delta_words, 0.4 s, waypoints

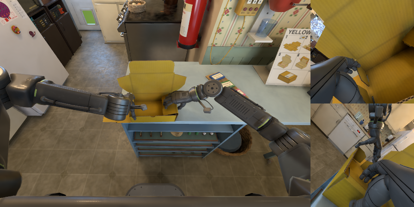R 80 487 343, -31 95 10, -95 -31 0, 46, tips 12 10 104, 18 68 105, 4 70 105, -10 66 102, -23 67 92. L -101 475 334, 13 99 10, 18 7 -98, 81, tips 13 17 99, 18 -96 101, 3 -97 101, -11 -97 99, -23 -92 83. Base. Head 0 52. Camera 1344, 0 80 60, 100 0 0

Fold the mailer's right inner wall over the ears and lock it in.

R left 2 down 14 tipright 12 open 1t500499500i500500500m500500500r500501500l500500500 L left 1 down 5 away 1 tipnear 2t500500500i500500500m500501501r500500500l500498499 B500500501 E496499
